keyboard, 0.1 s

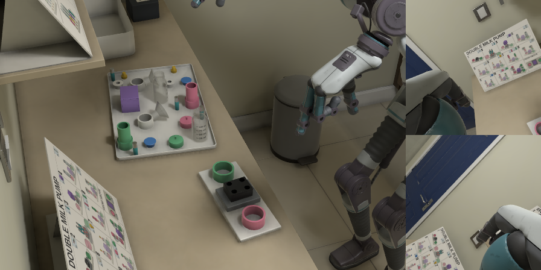R 4 662 1293, -37 89 -27, -41 -42 -81, 83, tips 21 -14 152, 22 125 154, 8 55 93. L 249 800 1023, 0 100 0, 87 0 50, 83, tips 22 14 152, 22 -126 154, 8 -54 93. Base. Camera 1213, -1 64 77, 100 1 0

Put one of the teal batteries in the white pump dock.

R> f7 w12 i1 e3 l3
